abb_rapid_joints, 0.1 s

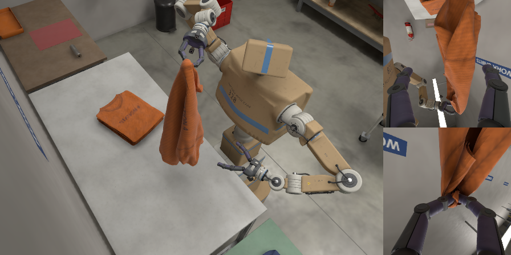R joints 155 32 -81 103 -61 -2 48, 395 -60 798, 82 56 -11, -57 79 -23, 1, tips 0 6 142, 0 24 145. L joints 19 86 -44 134 1 28 -30, 308 168 373, 26 -96 -6, 96 26 8, 126, tips 0 75 146, 0 -74 147. Torso joints 587. Base. Camera 889 606 1558, -36 -45 -82, -80 60 3
T_ROB_R: MoveAbsJ [154.6,31.8,-80.7,102.5,-60.8,-1.9,47.6], vmax, fine, tool0;
T_ROB_R: g_MoveTo 1.2;
T_ROB_R: Set_thumb [0.0,6.0,142.4];
T_ROB_R: Set_index [0.0,23.8,145.3];
T_ROB_L: MoveAbsJ [19.3,85.8,-44.4,133.8,0.5,27.9,-29.8], vmax, fine, tool0;
T_ROB_L: g_MoveTo 126.1;
T_ROB_L: Set_thumb [0.0,74.5,146.0];
T_ROB_L: Set_index [0.0,-74.0,146.6];
Set_torso [586.6];
Set_base [0.0,0.0,0.0];

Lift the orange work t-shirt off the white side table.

T_ROB_R: MoveAbsJ [154.6,31.8,-80.7,102.7,-60.8,-2.0,47.7], vmax, fine, tool0;
T_ROB_R: g_MoveTo 0.0;
T_ROB_R: Set_thumb [0.0,29.8,123.9];
T_ROB_R: Set_index [0.0,-18.7,121.7];
T_ROB_L: MoveAbsJ [23.9,84.2,-51.6,133.8,4.2,27.3,-26.6], vmax, fine, tool0;
T_ROB_L: Set_index [0.0,-74.1,146.5];
